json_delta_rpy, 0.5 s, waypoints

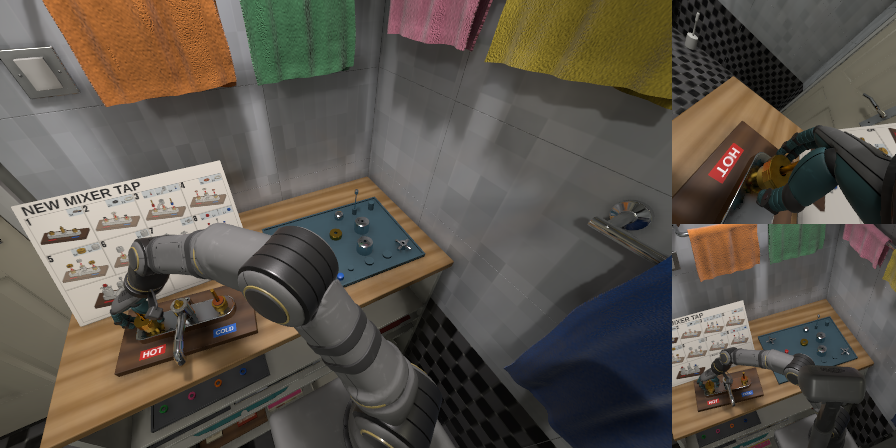R 443 369 72, 0 -3 -100, 31 95 -2, 43, tips 14 11 105, 21 67 106, 6 66 104. Base. Camera 13 123 624, 65 -32 -69, -45 -90 0

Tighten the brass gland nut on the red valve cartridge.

{"arm": {"position": {"x": 2.0, "y": 1.1, "z": 1.9}, "rotation": {"roll": 1.3, "pitch": 0.1, "yaw": 55.2}, "grip": 0.51, "thumb": {"thumb_x": -1.0, "thumb_y": 2.0, "thumb_z": 0.0}, "index": {"index_x": 0.0, "index_y": -1.1, "index_z": 0.0}, "middle": {"middle_x": -0.8, "middle_y": -1.6, "middle_z": 0.9}}, "base": {"forward": 0.0, "left": 0.1, "turn_left": 0.0}}
